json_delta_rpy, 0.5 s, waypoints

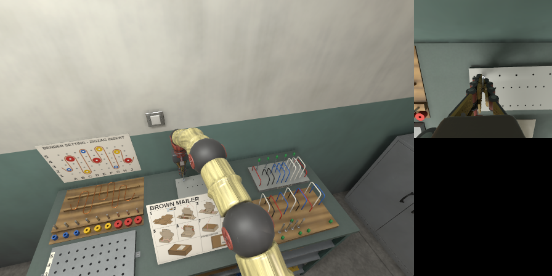R 801 123 969, 0 0 -100, 0 -100 0, 4. Base. Camera 63 172 1897, 72 -19 -67, -25 -97 0

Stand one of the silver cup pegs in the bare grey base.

{"arm": {"position": {"x": -2.4, "y": -0.6, "z": -21.0}, "grip": 0.00}, "base": {"forward": 0.0, "left": -0.1, "turn_left": 0.0}}
